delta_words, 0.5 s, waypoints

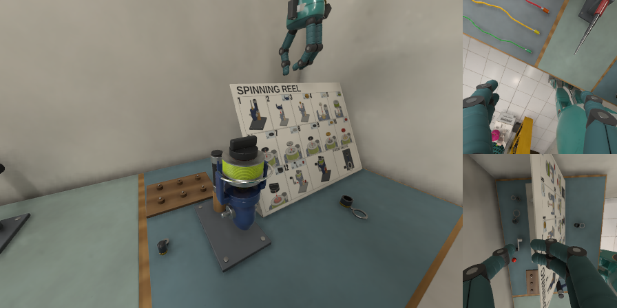R 183 -29 471, 12 99 1, 47 -4 -88, 26, tips 0 -48 145, 12 -5 136, -12 -5 136. L -369 -66 -211, 0 100 1, 62 0 78, 126, tips 0 75 145, 12 -74 147, -12 -74 147. Base. Head -46 26. Camera 273, 0 43 90, 100 0 0

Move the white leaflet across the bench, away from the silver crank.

R right 9 down 49 near 17 tipnear 3 tipleft 6t500499500i500499500m500500500 L right 0 B500500500
